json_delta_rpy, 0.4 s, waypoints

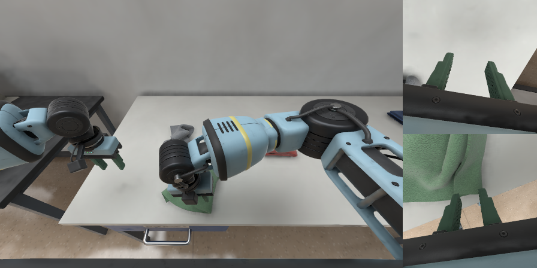R 350 3 871, -1 -24 -97, -6 -97 24, 28. L 439 299 913, 0 -1 -100, 0 100 -1, 51. Base. Head 0 46. Camera 192 0 1320, 70 0 -72, 0 -100 0

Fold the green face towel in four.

{"right": {"position": {"x": -2.1, "y": -1.3, "z": -13.7}, "rotation": {"roll": 8.8, "pitch": -0.4, "yaw": -5.6}, "grip": 0.40}, "left": {"position": {"x": -0.1, "y": 0.1, "z": 0.0}}, "base": {"forward": 0.1, "left": -0.1, "turn_left": 0.0}, "head": {"pan": 0.0, "tilt": 0.1}}
